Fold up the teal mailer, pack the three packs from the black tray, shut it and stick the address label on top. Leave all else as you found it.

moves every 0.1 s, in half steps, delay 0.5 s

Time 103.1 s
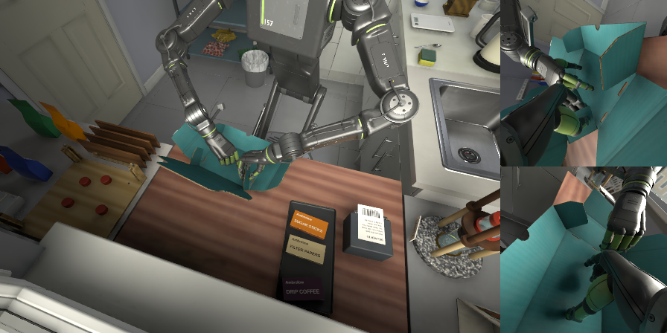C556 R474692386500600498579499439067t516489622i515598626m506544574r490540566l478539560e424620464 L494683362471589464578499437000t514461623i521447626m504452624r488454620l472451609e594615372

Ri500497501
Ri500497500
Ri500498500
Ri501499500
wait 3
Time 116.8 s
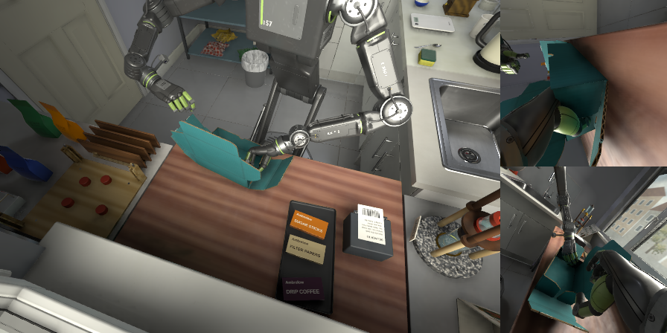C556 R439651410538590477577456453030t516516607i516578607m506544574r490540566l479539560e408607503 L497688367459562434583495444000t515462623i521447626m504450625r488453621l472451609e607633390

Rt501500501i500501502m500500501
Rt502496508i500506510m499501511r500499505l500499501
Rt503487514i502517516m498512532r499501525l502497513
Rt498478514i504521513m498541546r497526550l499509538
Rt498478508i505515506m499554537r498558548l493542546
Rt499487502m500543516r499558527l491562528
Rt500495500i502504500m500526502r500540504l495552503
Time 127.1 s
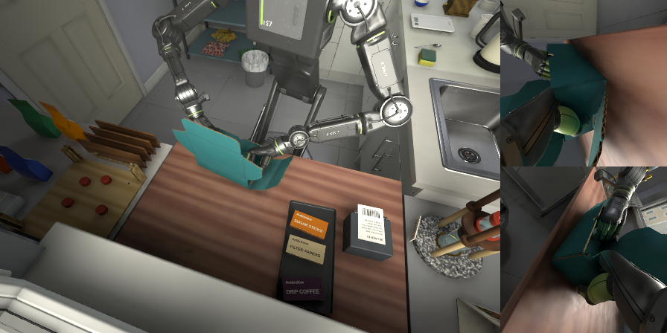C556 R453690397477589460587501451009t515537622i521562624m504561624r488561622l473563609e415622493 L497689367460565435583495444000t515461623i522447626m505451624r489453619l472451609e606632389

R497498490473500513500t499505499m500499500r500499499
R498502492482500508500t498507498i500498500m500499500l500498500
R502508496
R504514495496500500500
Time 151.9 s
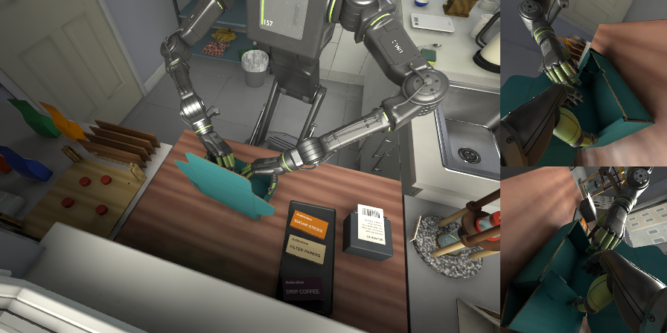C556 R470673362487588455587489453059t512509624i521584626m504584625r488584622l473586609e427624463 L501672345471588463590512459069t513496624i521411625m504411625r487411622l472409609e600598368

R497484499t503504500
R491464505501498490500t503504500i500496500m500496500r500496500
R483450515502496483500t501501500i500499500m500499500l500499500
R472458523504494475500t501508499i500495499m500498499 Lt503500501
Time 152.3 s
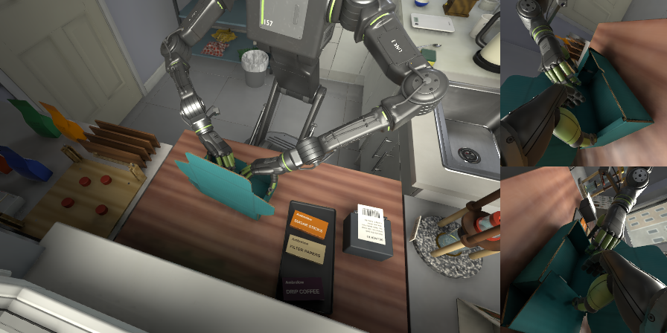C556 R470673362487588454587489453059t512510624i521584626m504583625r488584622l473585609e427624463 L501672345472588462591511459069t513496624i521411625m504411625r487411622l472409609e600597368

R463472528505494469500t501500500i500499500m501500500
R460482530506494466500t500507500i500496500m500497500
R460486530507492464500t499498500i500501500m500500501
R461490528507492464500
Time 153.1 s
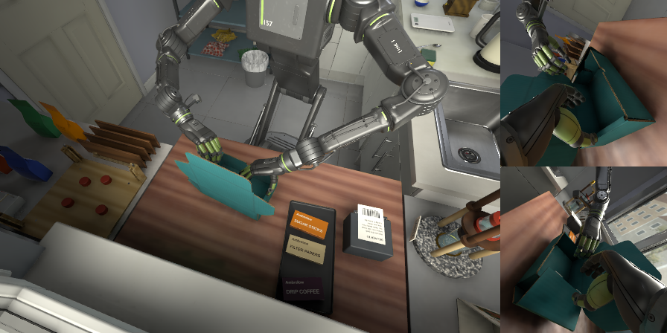C556 R461662369518590460583464457042t515519624i521576625m504577625r488578622l473580609e422623471 L501672345472588462591511459069t515496624i521411625m504411625r487411622l472409609e600597368

R476542507502490471500
R493548500499494478500
R509546495496498486500
R523530489
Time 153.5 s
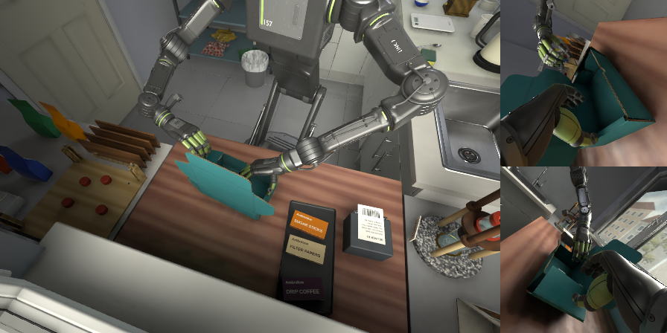C556 R453663375545583466573444461047t515516624i521578625m504578625r488578622l473580609e425627470 L501672345472588462591511459069t515496625i521411625m504411625r487411622l472409609e600597368

R536508481
R541496478505500509500
R542496477509500516500
R540502481509502523500
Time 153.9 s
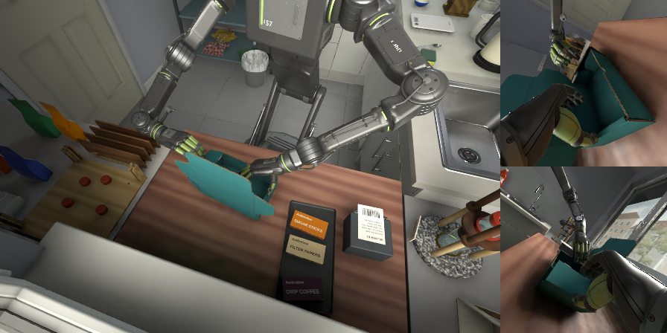C556 R452672375561572467564431465047t515516624i521578625m504578625r488578622l473580609e434628459 L501672345472588462591511459069t515496625i521411625m504411625r487411622l472409609e600597368

R535506484505508527500e482502525
R529512490499510531500
R523516496498510532500 Lt503500500
R515520498498508532500t500501500
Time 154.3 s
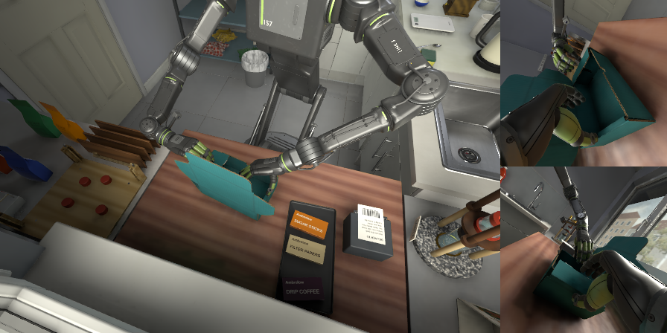C556 R461674370555578470569438463047t515515624i521578625m504578625r488578622l473580609e436629458 L501672345472588462591511459069t515496625i521411625m504411625r487411622l472409609e600597368

R507520500498508532500
R504514502499506522500t500502500
R501504502499502510500
hold
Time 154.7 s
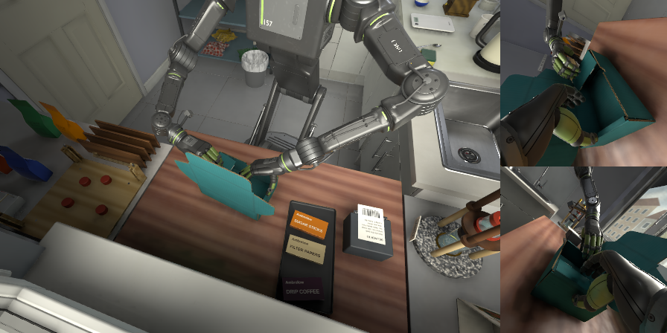C556 R465677368536588468578453458048t515515624i521578625m504578625r488578622l473580609e432630463 L501672345472588462591511459069t515496625i521411625m504411625r487411622l472409609e600597368

hold
hold
hold
R502510496498504513500t500501500m500495500r500495500l500495500
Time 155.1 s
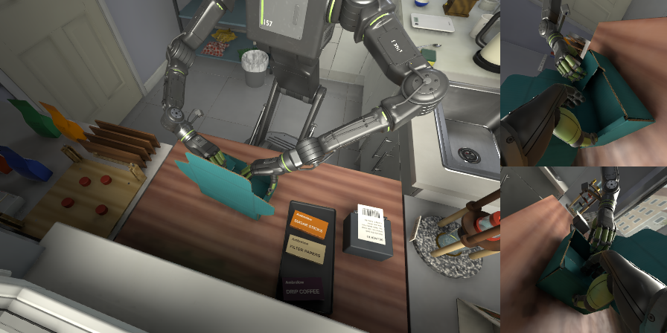C556 R465680368519592466583466455047t515516624i521578625m504578625r488578622l473580609e430629466 L501672345472588462591511459069t515495624i521411625m504411625r487411622l472409609e600597368

R504518491496506528500
R501522486493506532500t500500501m500495500r500495500l500495500
R495522484494504529500t500501500m500501500r500496500l500497500
R492522486495502526500t501517497i500492499m500498499
R490520487494502525500t501522496i500489499m500496499
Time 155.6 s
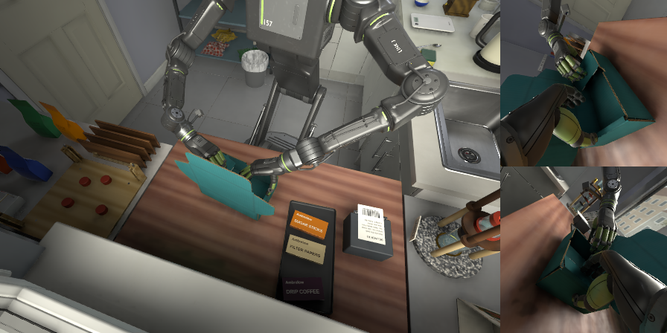C556 R465681368515592465584469455046t515516624i521578625m504576625r488577622l473579609e429629466 L501672345472588462591511459069t515496624i521411625m504411625r487411622l472409609e600597368

R491518489493502523500i500490499m500495499l500499500e498492489
R497514490493502520500t501516496i500489498m500493499r500496500l500496500
R498510492497500515500t502515496i500490498m500493499r500495500l500494500 Lt506499501
R500506496499500510500t502515496i500491498m500494499r500495500l500494500 Lt507498501
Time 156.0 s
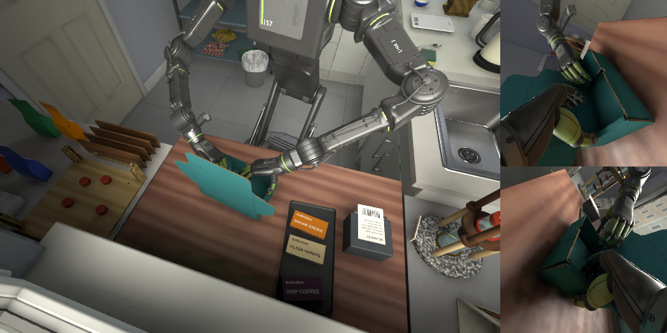C556 R464686364493592461587486453042t515518624i521577625m504574625r488571622l473574609e429627464 L501672345472588462591511459069t515495624i521411625m504411625r487411622l472409609e600597368

R499504498t502515496i500493498m500495499r500496500l500496500
R498504501t502515496i500494499m500495500r500496500l500496500 Lt508496501
R500502500500500500500t502515496i499494499m500496500
R501500502t502516495i499492498m500495499r500497500l500496500 Lt509495501
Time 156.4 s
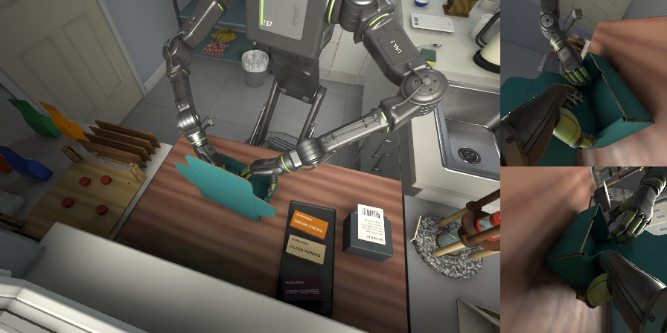C556 R461689362479588458588498452018t515532622i521564623m504565624r488567622l472570609e429626462 L500672344472588462591511459071t512498624i521411625m504411625r487411622l472409609e600597368

Rt503517494i499490497m500493498r500496500l500496500
Rt503518493i500489497m501492498 Lt510494501
Rt503519492i500489496m501492497r500496500l500497500
Rt504522491i500489496m501492497r500495498 Lt510494501
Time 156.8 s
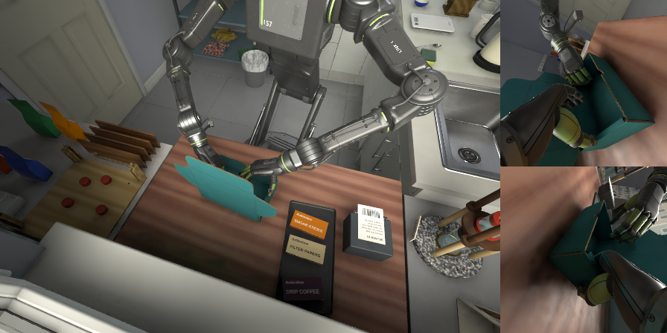C556 R459689362476587457588500452007t515537621i521560623m504560624r488563622l472564609e429626462 L501672344472588462591511459072t512498624i521411625m504411625r487411622l472409609e600597368

R503500501498500501500t504523490i499488495m500491496r500495498l500498500 Lt510493500
R503500501490500506500t504520492i499490497m500492497 Lt511493500
R503500501479500512500t503516494i500493497m500493497r500497499
R501500502473500513500t503513495i500495498m500494497
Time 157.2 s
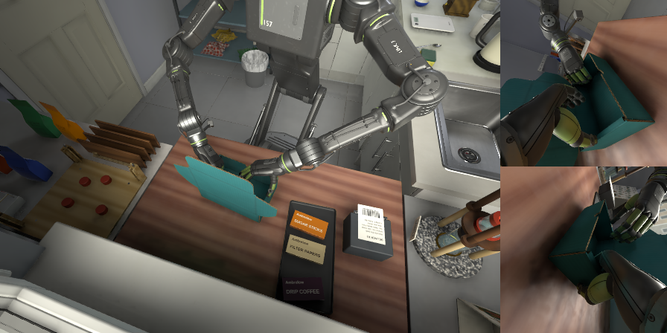C556 R459689362476587457588500452004t515538622i521557623m504558624r488559622l472560609e429626462 L501672344472588462591511459071t513497624i521411625m504411625r487411622l472409609e600597368

R500498500471498514500t502511497i500496499 Lt511493501
R500498500471500517500t502509497i500497499m500495497r501498499
R498498501472500516500t501508498m500495498
R498502501483500510500i500498499m500496498
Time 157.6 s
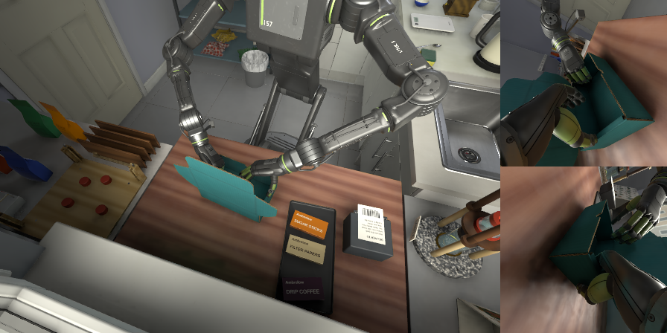C556 R459689362472582451588502452004t515538622i520557624m504557624r487558622l472559609e428627464 L501672344472588462591511459070t514497624i521411625m504411625r487411622l472409609e600597368

R499510503i500498500m500495499r499500500l500498500 Lt511493500
R498516504497500502500t497510497i500499500r500501500
R498520504r500499500 Lt512493500
Rm501497498r500499500
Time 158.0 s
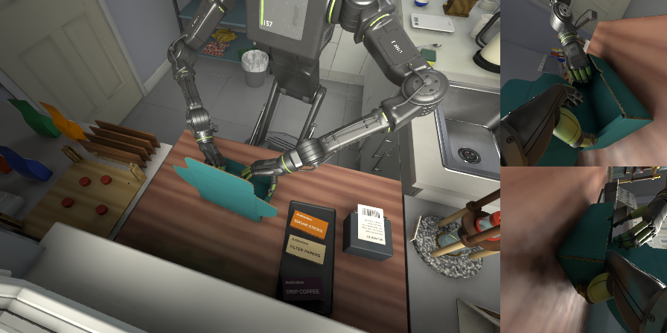C556 R459688361464567435588502452005t517536623i521557623m504557624r488558621l472558609e431634471 L501672344472588462591511459069t514496624i521411625m504411625r487411622l472409609e600597368

Rt498510497
R495518503t500511497i500499500m500499500
Rr500499500
Lt513493501
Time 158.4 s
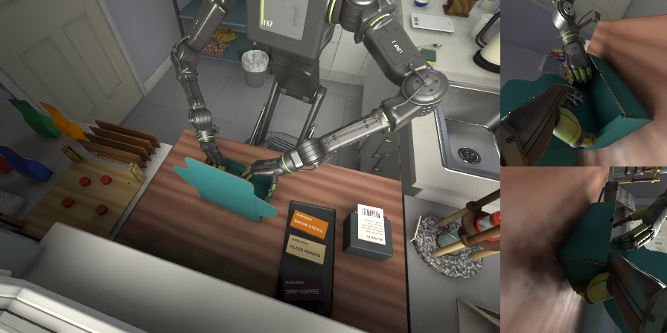C556 R459689361463566434588501452006t517535624i521556624m504555624r488558621l472557609e432635472 L501672344472588462590511459069t514496624i521411625m504411625r487411622l472409609e600598368

hold
R495516503t501508498 Lt513492501
R495510503t500503499m500499500
R495502503t500499500i500501500m500501500r500501500l500501500 Lt513492500
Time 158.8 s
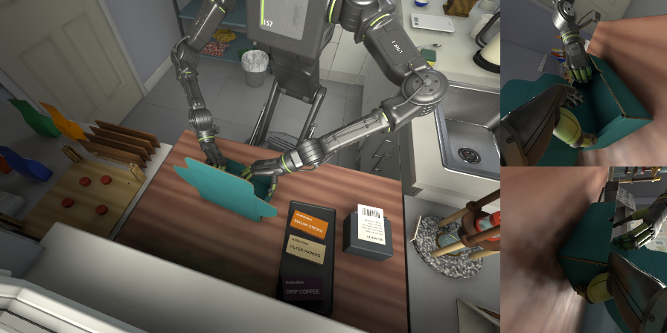C556 R459689361463566435588502452006t516535624i521556624m504556624r487557621l472557609e432635471 L501672344472588462590511459070t514496624i521411625m504411625r487411622l472409609e600598368

R494496501495498503500t500497500i500503500m500503500r500503500l500503500
R495492499r500503500l500503500
R493494492497494502500
R491498484497492499500
R492500482497494499500
R493498483500494500500
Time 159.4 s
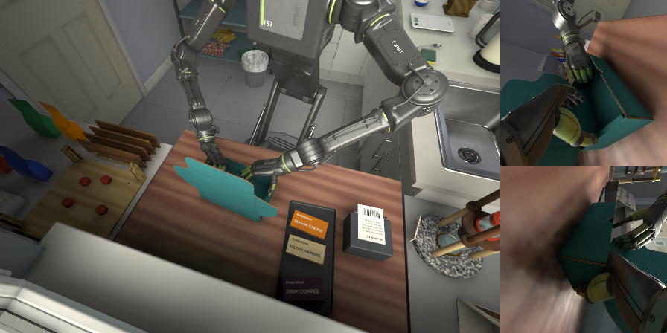C556 R459688361463566435588502452008t516533624i521557624m504557625r487557621l472557609e431635472 L501672344472588462590511459069t515496625i521411625m504411625r487411622l472409609e600597368

R492498491t500501500
hold
Rt500502500
Rt500502499i500498499 Lt511494500
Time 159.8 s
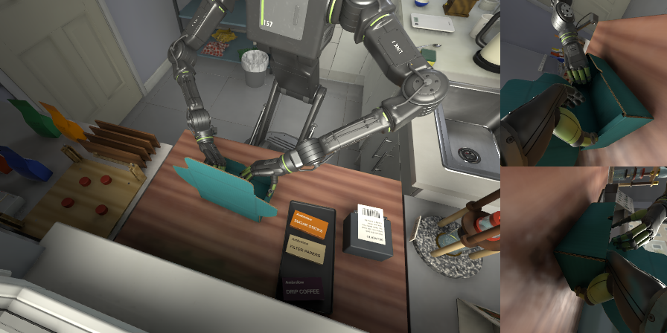C556 R458688358465564432590502456013t516531624i521560624m504559625r487560621l472560609e429630468 L501672344472588462591511459069t515495624i521411625m504411625r487411622l472409609e600597368

hold
Rt499503499
R499500503i500498500
hold
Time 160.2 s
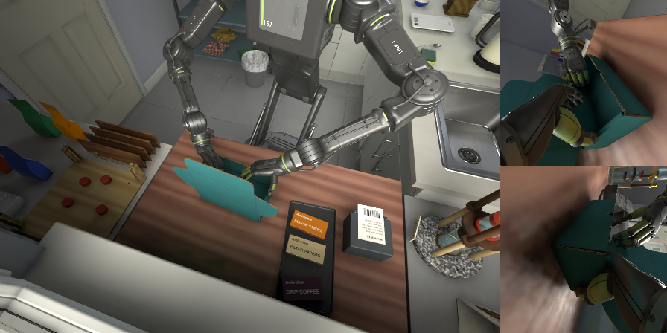C556 R457687356467565431591502458014t516531624i521560624m504559625r487560621l472560609e428627465 L501672344472588462591511459068t516495624i521411625m504411625r487411622l472409609e600597368

Ri500497500 Lt511495500
Lt510495500
Ri500498499
hold
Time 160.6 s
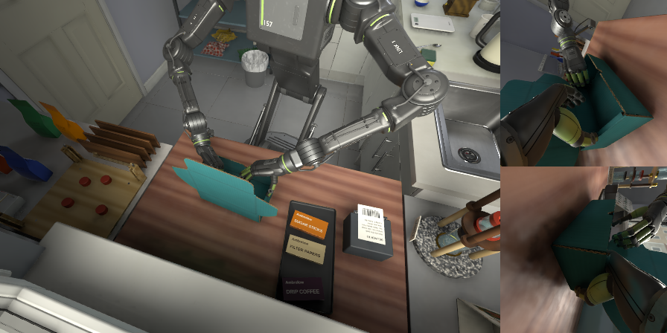C556 R457687356467565431591502458013t515532624i521560624m504559625r487560621l472560609e428627465 L501672344472588462591511459068t516495624i521411625m504411625r487411622l472409609e600597368

Rt501503500 Lt510495501
R498500501t500499500i500504501m500496500r500495500l500494500
R496502500498496501500
R495502499i500504501m500499500r500495500l501495500
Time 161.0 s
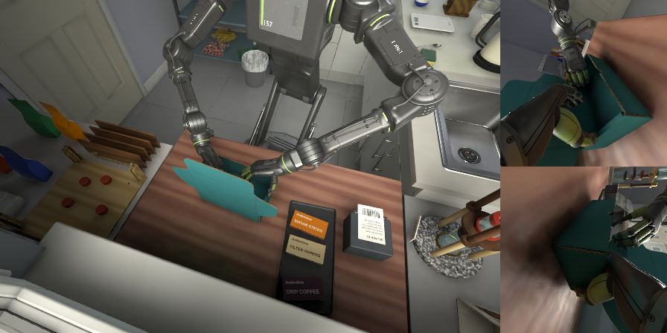C556 R457688356466565432591502458012t515532624i521559624m504559625r487560621l472560609e428627465 L501672344472588462590511459069t516495624i521411625m504411625r487411622l472409609e600597368

Rt501516496i500495499m501499499r501500500l501503500
Rt503530489i499487496m501494497r500499499 Lt510496500
Rt505538481i499481492m501490495
Rt504535482i499487494r500494497
Ri499487495m500490496r501493497l500499500
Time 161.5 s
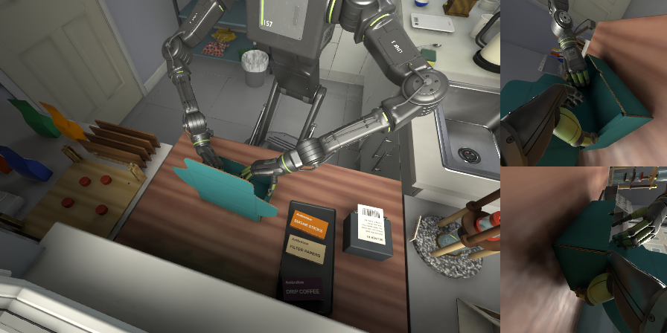C556 R457688356467564431591502459014t515530624i521562625m503557625r487555622l472554609e428625464 L501671344472588462590511459068t516495625i521411625m504411625r487411622l472409609e600597368

hold
R501504502t503527488i500491497m500492497r501494498
R500508500t502523491i501494498m501494498r501496498
R500512500t501519493i500496499m501495498 Lt509496501
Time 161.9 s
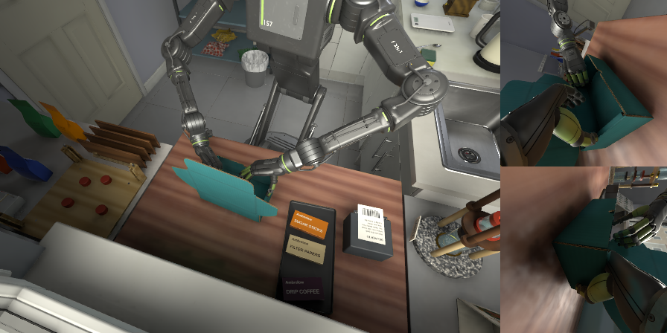C556 R456688356466565432591503458003t516537623i520555623m504556624r487555621l473558609e428625464 L501672344472588462590511459069t515495624i521411625m504411625r487411622l472409609e600597368

R501516502t501517494i500498499m501496498r501496499
R501522502497498499500t501515494i500499499m500497498r500497499
R499526503t501514495i500500499m500498499 Lt510496500
R499528503i500499500r500499500
Rt502513496m500499500
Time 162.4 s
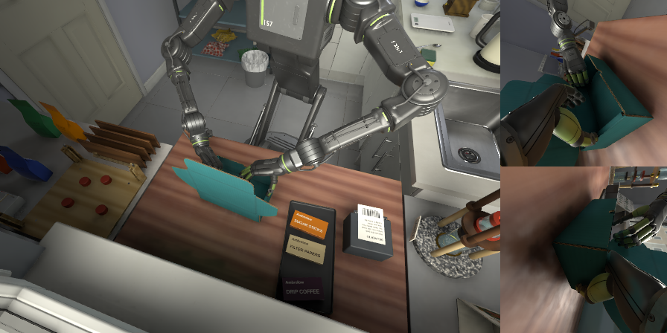C556 R456688356467565432591503458004t516536624i521555623m504555624r488555621l473557609e428625463 L501672344472588462590511459069t515495624i521411625m504411625r487411622l472409609e600598368

Rt502513496i500499500
Lt510496500
Rt502513496
Rt503512496
